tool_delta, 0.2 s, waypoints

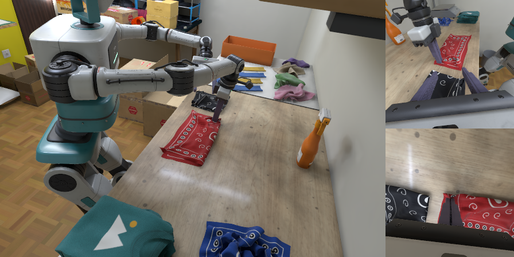R 151 591 916, -14 99 5, -29 1 -96, 2. L 100 523 1048, 0 56 -83, -100 -6 -4, 76. Base. Camera 1466, 5 58 81, 100 -9 0

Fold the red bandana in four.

R500500502500499500498 L500499500500500500500 B500500500
